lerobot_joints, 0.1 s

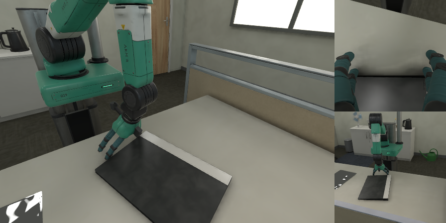R joints -16 51 127 0 29 -90, 314 73 25, -43 -12 -90, -28 96 0, 126, tips 18 -74 146, 18 74 146, -18 74 147, -18 -74 146. Torso joints 792. Camera 788 -95 447, -67 54 -52, 61 79 3
{"j1.pos": -16.1, "j2.pos": 50.7, "j3.pos": 126.8, "j4.pos": -0.1, "j5.pos": 29.0, "j6.pos": -90.2, "grip.pos": 100, "thumb_x.pos": 18.5, "thumb_y.pos": -74.3, "thumb_z.pos": 146.4, "index_x.pos": 18.4, "index_y.pos": 73.9, "index_z.pos": 146.4, "middle_x.pos": -18.4, "middle_y.pos": 74.1, "middle_z.pos": 146.6, "ring_x.pos": -18.4, "ring_y.pos": -74.2, "ring_z.pos": 146.4, "t1.pos": 791.5}

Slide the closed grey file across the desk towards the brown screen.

{"j1.pos": -16.8, "j2.pos": 50.0, "j3.pos": 122.4, "j4.pos": 2.2, "j5.pos": 27.7, "j6.pos": -88.7, "grip.pos": 100, "thumb_x.pos": 18.4, "thumb_y.pos": -73.8, "thumb_z.pos": 146.0, "index_x.pos": 18.4, "index_y.pos": 73.6, "index_z.pos": 146.3, "middle_x.pos": -18.4, "middle_y.pos": 73.7, "middle_z.pos": 146.3, "ring_x.pos": -18.4, "ring_y.pos": -74.3, "ring_z.pos": 146.3, "t1.pos": 791.5}
